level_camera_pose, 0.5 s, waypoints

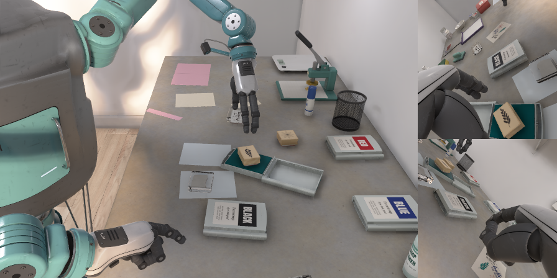R -93 496 388, 30 94 16, 83 -34 45, 0, tips 33 78 95, 29 110 121, 5 40 64. L 81 447 800, 0 100 0, -22 0 98, 96, tips 15 12 123, 21 -105 124, 4 -106 125. Camera 575, 0 54 84, 100 0 0
R477624347530594516583466545000t500500500i500500500m500500500 L520612450500600500478500598096t500500500i500500500m500500500

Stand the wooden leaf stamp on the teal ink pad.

Ri500499500 L515606460499600500478500598096i500501500
